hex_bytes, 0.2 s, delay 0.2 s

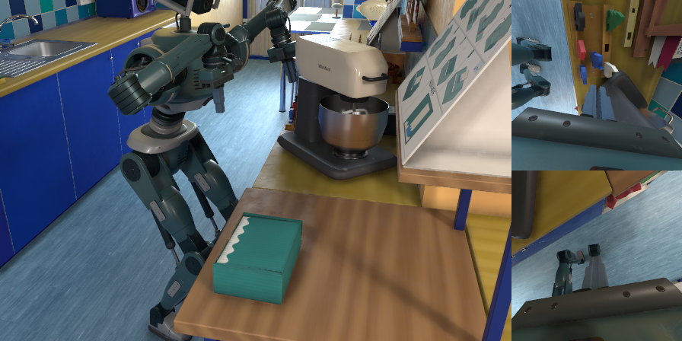R -98 475 1430, 9 99 -4, -47 1 -88, 0. L 133 483 1784, 31 94 -15, 84 -34 -43, 5. Base. Camera 658, 0 42 91, 100 -1 0

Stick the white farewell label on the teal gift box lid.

800800800800800800FFF9699FF7F67F186070CD0E800800800
